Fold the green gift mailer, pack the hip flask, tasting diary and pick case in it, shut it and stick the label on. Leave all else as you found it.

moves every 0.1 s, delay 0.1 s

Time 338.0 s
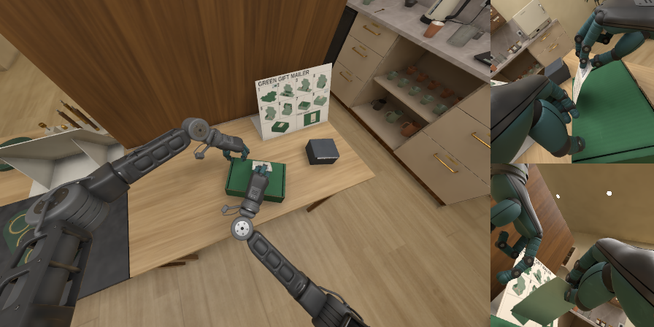C559 R517636327538543582519409538000t514541623i522549624m505552624r490543556e561648215 L492644341511599501401511489029t515475625i523431625m506431625r490460566e404591275 E500560

R499515489 L513501499500503501500
R499514489 L524502500500505503500
R499513491 L529502501500507504500
R499513492 L529502501500507503500
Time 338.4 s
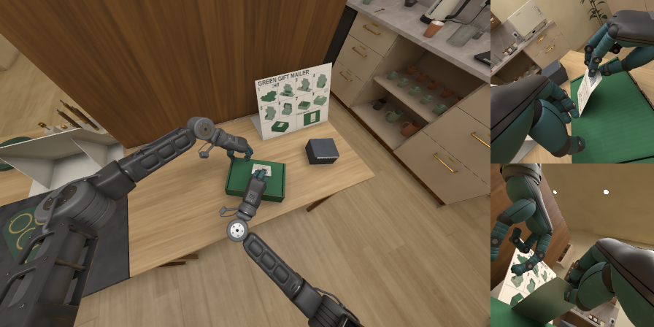C559 R516643323540542581520409538000t514541623i522549624m505552624r490543556e560648213 L499645341508600500400508495029t515475625i523431625m506431625r490460566e412591278 E500560

R499514492e503500498 L528503499500506503500
R499514493 L527504498500505503500
R499512495 L525506496500503502500
R499512496 L522509494e515502502
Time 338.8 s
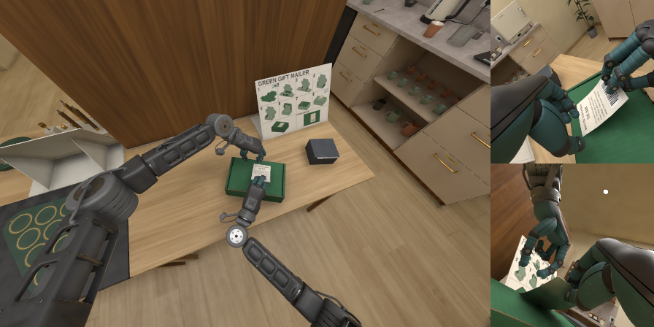C559 R516648320540542581520409537000t514541623i522549624m505552624r490543556e561648212 L510646341504600500400504503029t515475625i523431625m506431625r490460566e422591281 E500560

R499512497 L520511492e512503501
R499511497 L518510493e511502501
L512506496
hold
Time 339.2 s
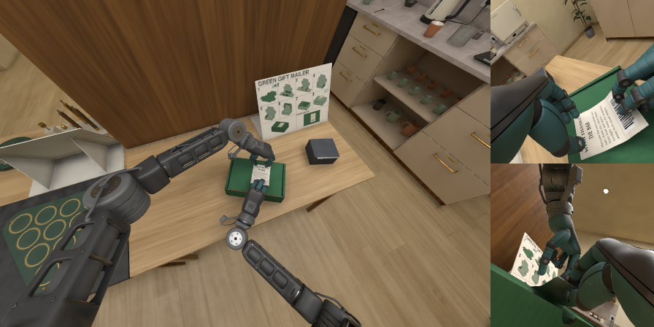C559 R515653319540542581520409537000t514541623i522549624m505552624r490543556e561648211 L519650338503600500400503504029t515475625i523431625m506431625r490460566e428592282 E500560

R500500500
hold
hold
hold
